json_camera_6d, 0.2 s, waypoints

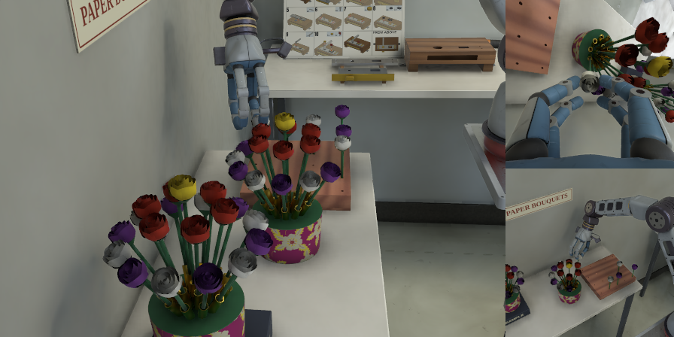R -4 -87 1028, 11 99 -3, 20 -5 -98, 24, tips 18 -20 147, 18 21 146, -18 19 146, -18 -19 146. Camera 575, -5 -88 -47
{"arm": {"position": [-0.004, -0.087, 1.028], "rotation": [0.974, -0.103, 0.202, 0.198, -0.048, -0.979], "gripper": 0.024, "thumb": [0.018, -0.020, 0.147], "index": [0.018, 0.021, 0.146], "middle": [-0.018, 0.019, 0.146], "ring": [-0.018, -0.019, 0.146]}}

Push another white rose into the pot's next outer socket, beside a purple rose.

{"arm": {"position": [-0.003, -0.082, 1.027], "rotation": [0.974, -0.102, 0.202, 0.199, -0.047, -0.979], "gripper": 0.009, "thumb": [0.018, -0.019, 0.146], "index": [0.018, 0.017, 0.145], "middle": [-0.018, 0.019, 0.146], "ring": [-0.018, -0.018, 0.146]}}
